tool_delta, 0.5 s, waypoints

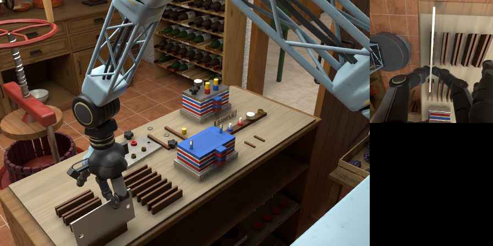R -198 672 736, 3 100 -3, -68 5 73, 0, tips 0 -13 175, 30 120 161, 0 8 177, -30 120 161. Base. Camera 810, 0 51 86, 100 1 0

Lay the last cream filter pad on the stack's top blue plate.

R500495393481500500500t500521489i500485510m500468480r500485510 B500500500
